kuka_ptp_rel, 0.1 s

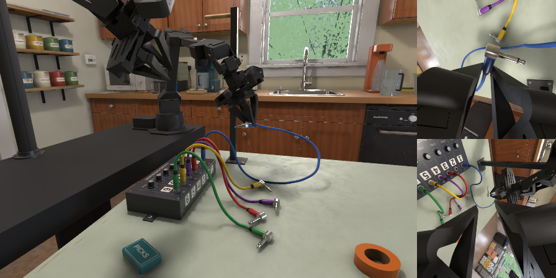R joints 45 3 94 29 38 32, 380 -57 296, 29 73 -62, -10 67 74, 26. L joints 42 26 75 -18 55 112, 512 129 165, 47 -9 -88, -78 43 -46, 12. Camera 646 -494 295, -37 89 -27, 93 38 -2

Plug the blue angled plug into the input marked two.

R: PTP_REL {A1 0.37, A2 0.66, A3 -0.99, A4 -0.76, A5 0.05, A6 0.83}
L: PTP_REL {A1 0.76, A2 -2.16, A3 2.00, A4 2.02, A5 -3.30, A6 -3.74}
L: GRIP(1.8)
